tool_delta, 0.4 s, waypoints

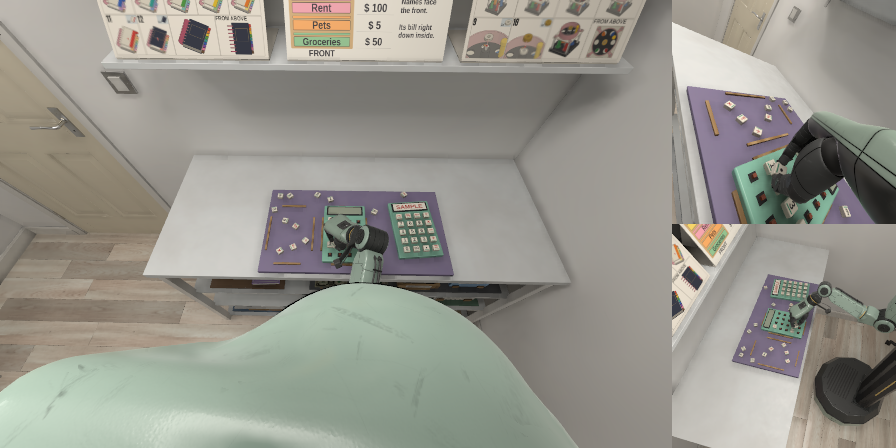R -4 817 431, -5 100 8, -56 -9 82, 6, tips 19 39 149, 21 74 150, 8 54 76, -14 52 67. Base. Camera 1754, 0 85 53, 100 0 0

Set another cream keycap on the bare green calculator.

R481474503501503466494t503515495i502485496m500500500r500500500
